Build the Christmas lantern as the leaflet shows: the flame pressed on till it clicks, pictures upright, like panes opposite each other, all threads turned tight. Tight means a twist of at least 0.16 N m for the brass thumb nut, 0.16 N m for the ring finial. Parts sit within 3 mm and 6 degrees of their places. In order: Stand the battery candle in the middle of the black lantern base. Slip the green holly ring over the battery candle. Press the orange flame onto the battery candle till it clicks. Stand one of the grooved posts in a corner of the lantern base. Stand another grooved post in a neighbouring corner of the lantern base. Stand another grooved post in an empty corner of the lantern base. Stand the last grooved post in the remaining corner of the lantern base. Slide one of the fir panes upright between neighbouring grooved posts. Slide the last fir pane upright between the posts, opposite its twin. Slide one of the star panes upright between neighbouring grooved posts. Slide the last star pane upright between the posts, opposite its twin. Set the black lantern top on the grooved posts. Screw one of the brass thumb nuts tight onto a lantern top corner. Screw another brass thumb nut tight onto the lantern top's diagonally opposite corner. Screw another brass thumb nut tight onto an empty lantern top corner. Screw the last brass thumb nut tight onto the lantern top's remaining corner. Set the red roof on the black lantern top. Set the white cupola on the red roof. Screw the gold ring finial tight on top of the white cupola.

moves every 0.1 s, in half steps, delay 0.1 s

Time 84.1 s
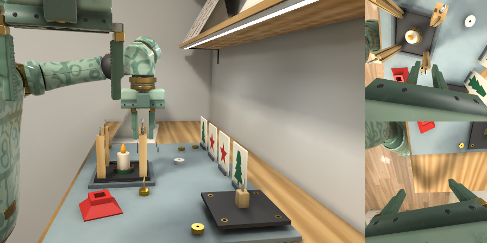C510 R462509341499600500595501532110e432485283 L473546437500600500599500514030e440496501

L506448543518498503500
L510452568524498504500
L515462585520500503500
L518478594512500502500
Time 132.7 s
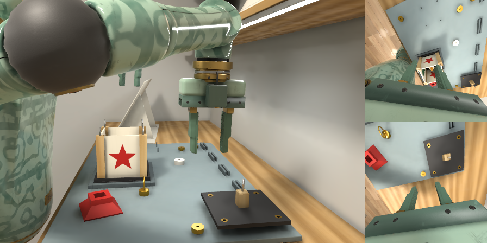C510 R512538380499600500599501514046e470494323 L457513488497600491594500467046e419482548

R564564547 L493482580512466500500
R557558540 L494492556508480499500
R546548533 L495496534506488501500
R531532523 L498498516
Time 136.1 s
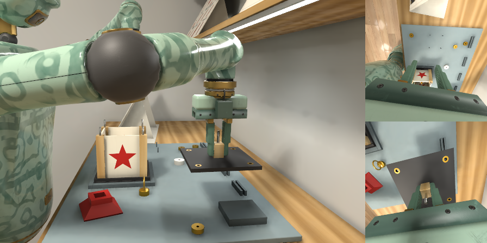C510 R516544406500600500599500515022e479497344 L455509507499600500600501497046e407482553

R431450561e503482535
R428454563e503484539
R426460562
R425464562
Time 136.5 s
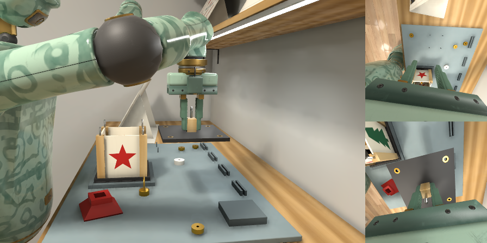C510 R502533419500600500599500515022e479492351 L455509507499600500600501497046e407482553

R423470560
R421474561
R417484559
R415494557
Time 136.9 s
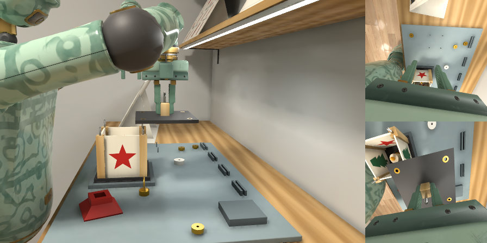C510 R485527433500600500599500515022e479487362 L455509507499600500600501497046e407482553

R415506555
R416514549
R428520538e499526550
R441522528
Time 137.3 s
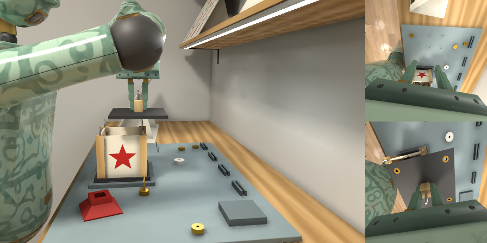C510 R467527444500600500599500515022e478488375 L455509507499600500600501497046e407482553

R459520516
R475512508
R487504504
hold
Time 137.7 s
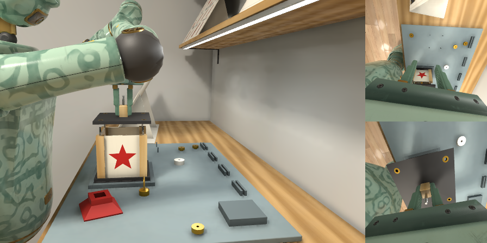C510 R457531449500600500599500515022e478493381 L455509507499600500600501497046e407482553

hold
hold
hold
R500502498
R500506498
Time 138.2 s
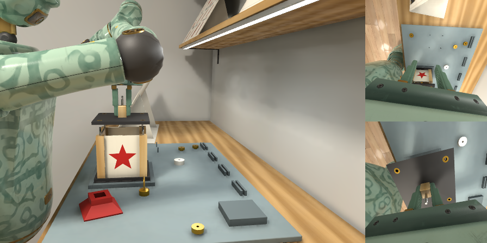C510 R457532449500600500599500515022e478493381 L455509507499600500600501497046e407482553

R500510500
R500510500
R500510500
R500508498
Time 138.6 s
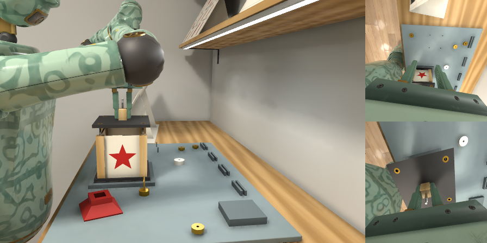C510 R457534449500600500599500515022e479494381 L455509507499600500600501497046e407482553

R498506498
hold
hold
hold
R500516500
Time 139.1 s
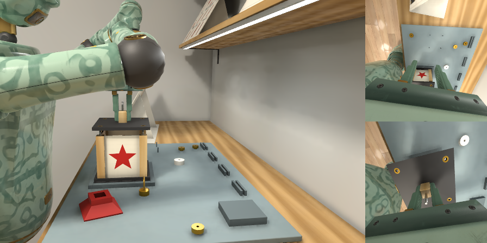C510 R457535449500600500599500515022e479495381 L455509507499600500600501497046e407482553

R500530500
R500522500
R498506500
hold
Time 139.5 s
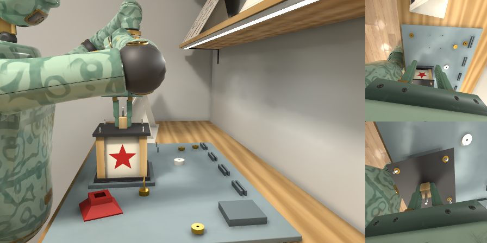C510 R457539449500600500599500515022e479498381 L455509507499600500600501497046e407482553

hold
hold
R498502500500500500512
hold
hold
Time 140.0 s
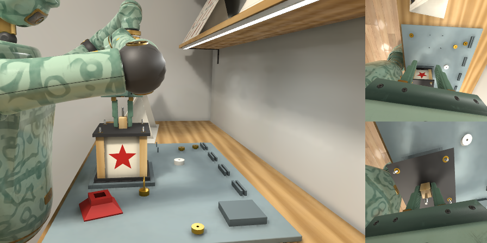C510 R457540449500600500599500515034e479498381 L455509507499600500600501497046e407482553

hold
R500484500
R500466500
R498454498
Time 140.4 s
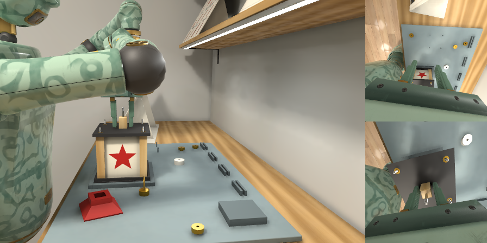C510 R457539449500600500599500515034e479497381 L455509507499600500600501497046e407482553

R499450494
R508450475
R517456452
R532474430e510494431
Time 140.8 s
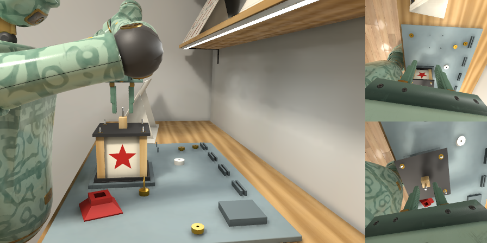C510 R458528447500600500599500515034e478490379 L455509507499600500600501497046e407482553

R545496413 L498498498
R553516409
R557528411498500500513
R559536415
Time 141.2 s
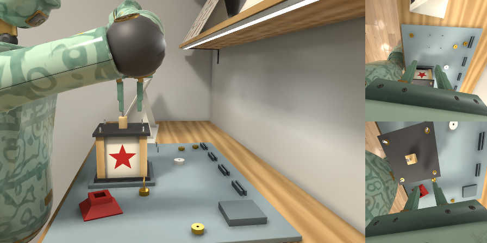C510 R467527430500600501599500515034e480490360 L455509507499600500600501497046e407482553

R562540418
R562546420500496500500
R562550422500490500500
R561550426500484500500
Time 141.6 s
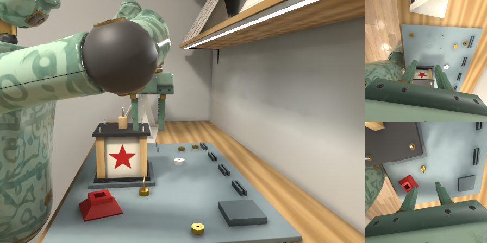C510 R480536412500600501599500516047e478496341 L455509507499600500600501497046e407482553

R559552426498482500500
R557558427498480500500
R557562429500480498500e477534450
R552564431500482498500e478538456
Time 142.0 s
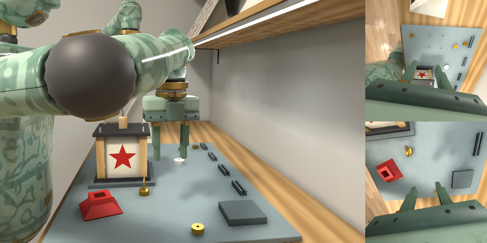C510 R493548396499600500596501529047e473501327 L455509507499600500600501497046e407482553

R546566432500486500500
R537562441500492500500
R527554451
R517538466
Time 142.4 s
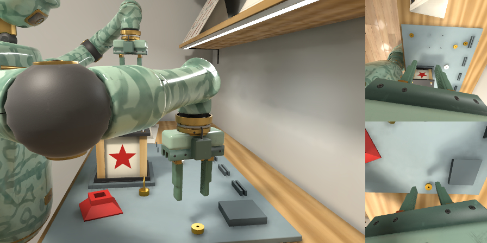C510 R504562382499600501592501539047e468508318 L455509507499600500600501497046e407482553

R509522481498500498500
R503510492
hold
hold
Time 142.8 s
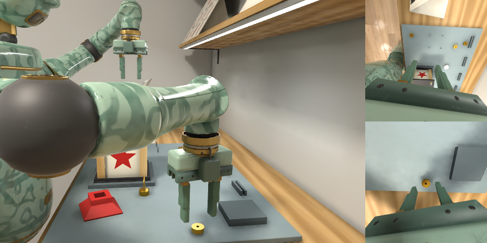C510 R506568377500600500592500540047e467511316 L455509507499600500600501497046e407482553

R498498500
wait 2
R498508500
R498518500
R498526500
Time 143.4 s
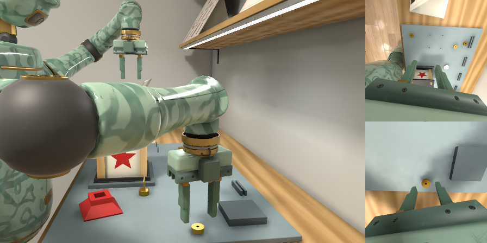C510 R506568377500600500592500539047e467511315 L455509507499600500600501497046e407482553

R498530500
R500524500
R500514500
R498508500
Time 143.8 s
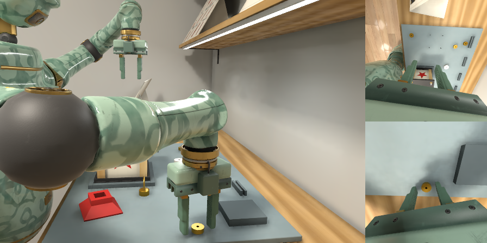C510 R506574377500600500592500539047e467514316 L455509507499600500600501497046e407482553

R498502500
hold
R500498500500500500460
R500498500500500500460
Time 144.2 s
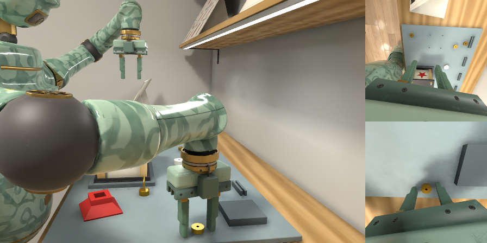C510 R506576377500600500592500539047e467515316 L455509507499600500600501497046e407482553

R500498500500500500471
hold
hold
hold
R498490500
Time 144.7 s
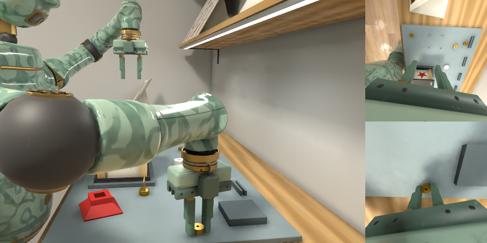C510 R506575377500600500592500539023e467515316 L455509507499600500600501497046e407482553

R498478502
R497464508500496500500
R496456516500490500500
R492450531500480500500
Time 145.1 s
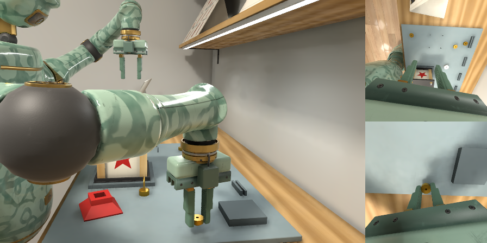C510 R506570378500600500591500541023e467513316 L455509507499600500600501497046e407482553

R487448547500472502500
R488456557500470500500
R490468559500472500500
R494476556502476500500
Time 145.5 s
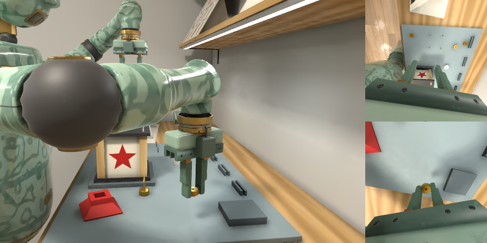C510 R504560388500600500581500559023e471507322 L455509507499600500600501497046e407482553

R499482550502480500500
R501488536500488500500
R501494522500494500500
R501496510
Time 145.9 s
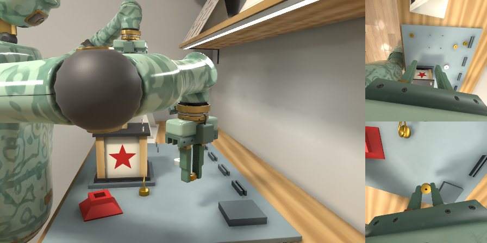C510 R503557398499600500573500568023e475504330 L455509507499600500600501497046e407482553

hold
hold
hold
B497502500
B489507500
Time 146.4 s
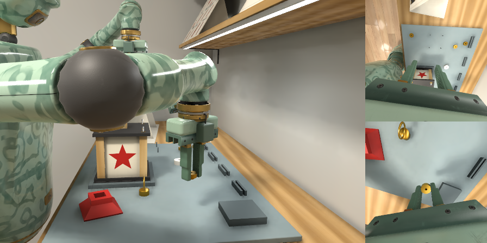C510 R504557398499600501573500569023e476504331 L455509507499600500600501497046e407482553

B479513501
B470519501
B464522501
B462524501
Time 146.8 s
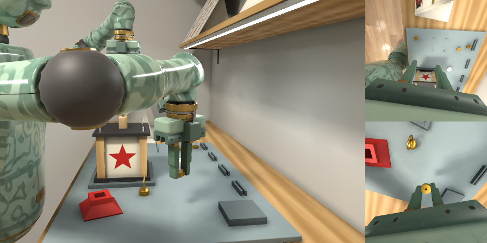C510 R495557403499600501573500569023e467504335 L446509511499600500600501497046e398482557

B465522501
R500500500 B470519501
B479513501
B490506500
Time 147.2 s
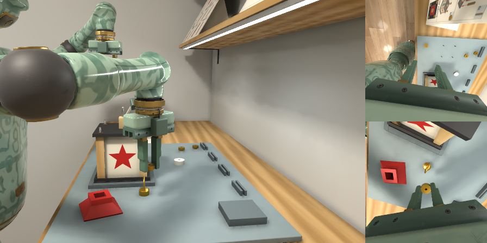C510 R478557410500600501572500569023e451504343 L429509519499600500600501497046e381482564

L505500497500500500500
hold
hold
hold
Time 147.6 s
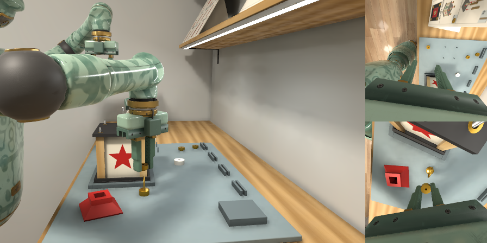C510 R476557411499600501572500569023e448504344 L427509520499600500600501497046e378482566

hold
hold
hold
hold
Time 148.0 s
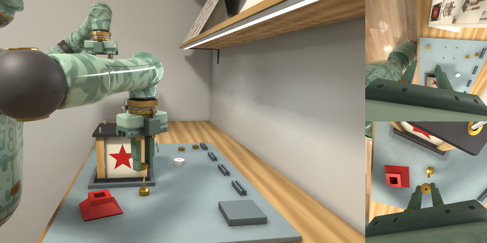C510 R476557411499600501572500569023e448504344 L426509520499600500600501497046e378482566

R499488504500498500500
R502474510500494500500
R507452523500486500500
R507434535500478500500
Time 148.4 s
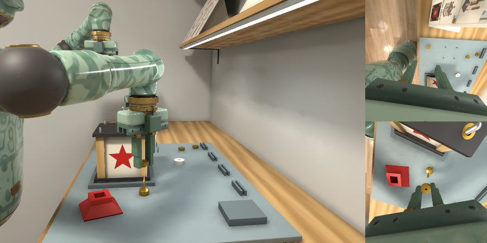C510 R476554412499600501571500571023e448502345 L426509520499600500600501497046e378482565

R501426545500472500500
R496428552500468500500
R492436557500468500500
R485448562500470500500
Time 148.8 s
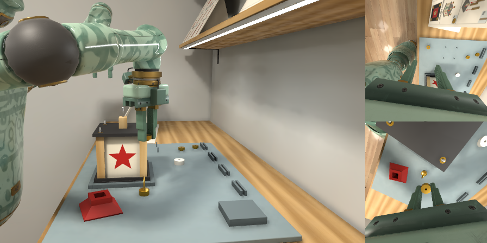C510 R477540422499600500555500583023e450492354 L426509520499600500600501497046e378482565

R481472560500476498500
R482492554500484498500
R488504539502490500500
R493508523
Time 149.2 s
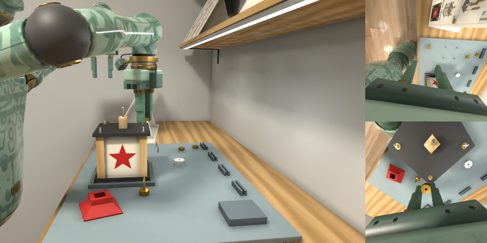C510 R474533434500600500539500592023e451487366 L426509520499600500600501497046e378482565

R497504510500498500500
R498500502
hold
hold
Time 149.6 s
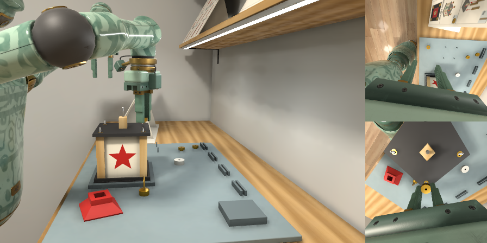C510 R473534438499600500537500593023e451487369 L426509520499600500600501497046e378482565

hold
R498502498
R500506498
R500510500
R500510500
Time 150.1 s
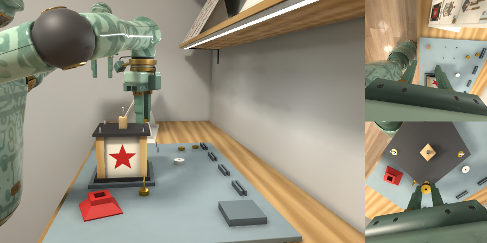C510 R473535437499600500537500593023e451487368 L426509520499600500600501497046e378482565

R498510500
R498508500
R500508500
R500508500
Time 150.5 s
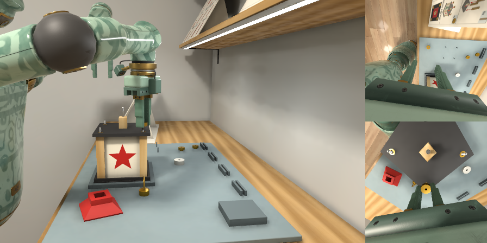C510 R473537437499600500537500593023e452489368 L426509520499600500600501497046e378482566

R500508500
R498508498
R498508498
hold
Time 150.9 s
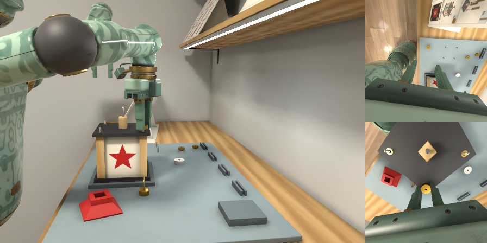C510 R473539437499600500537500593023e452490368 L426509520499600500600501497046e378482565

hold
R498502500500544500500e504516501
R498502500500590500500
R498502502500610500500
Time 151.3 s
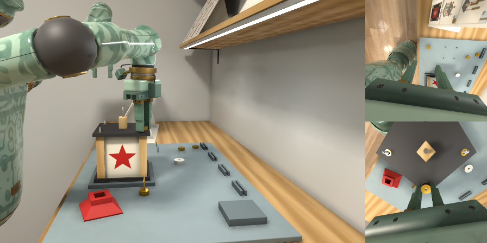C510 R473539437499600500548500588023e452491368 L426509520499600500600501497046e378482566

R498502502500612500500
R498502502500610500500
R498502502500610500500e505524505
R500502502500612500500
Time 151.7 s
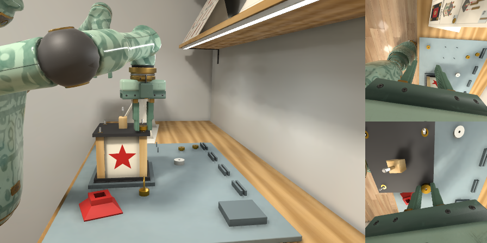C510 R473539437499600500597501524023e453495368 L426509520499600500600501497046e378482565

R500502502500612500500
R500502502500610500500
R500502502500610500500e505530509
R500502502500610500500
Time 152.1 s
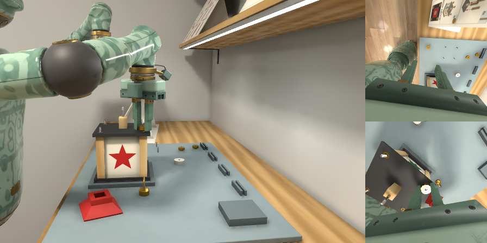C510 R472539437499600500584501445022e454499369 L426509520499600500600501497046e378482566

R499502504500610500500
R500502502500612500500e501508504
R500502502500612500500e500500500
R502502502500610500500e500498500
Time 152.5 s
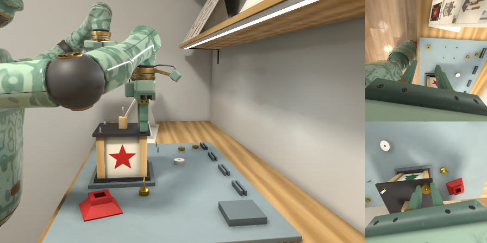C510 R472539437499600501516501401022e455504370 L426509520499600500600501497046e378482565

R502502502500610500500
R502502502498610500500e500502502
R502502502498610500500e500494502
R502502500500612500500
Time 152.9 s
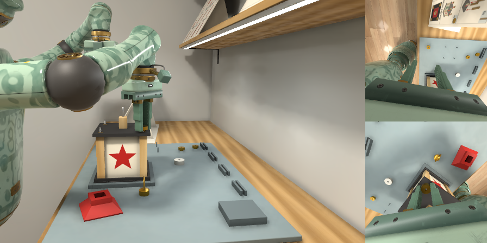C510 R473539438499600501439500421022e455504370 L426509520499600500600501497046e378482565

R502502500500612500500e500504500
R502502500500610500500e500496500
R502502500500610500500
R502502500500610502500e500502500
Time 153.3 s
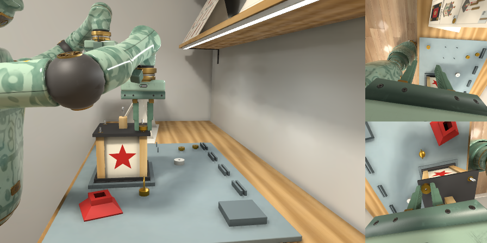C510 R473539438499600501400499492022e454504370 L426509520499600500600501497046e378482566

R502502498500612502500
R500502498498612500500
R500502498498604500500e502538512
R500502500500564500500
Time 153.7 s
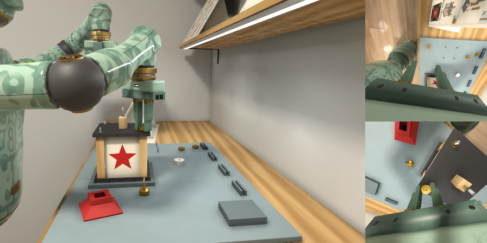C510 R473539438499600500427499568022e455505370 L426509520499600500600501497046e378482566

R500502500502524500500
hold
hold
R500500500500500500500
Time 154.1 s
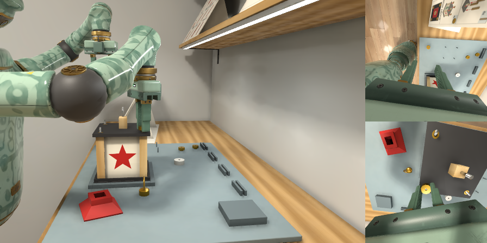C510 R473539437499600500449499586022e455509372 L426509520499600500600501497046e378482566

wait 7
R500500500500498500511
R500500500500490500500
R500502500500476500500
R498500500500442500500
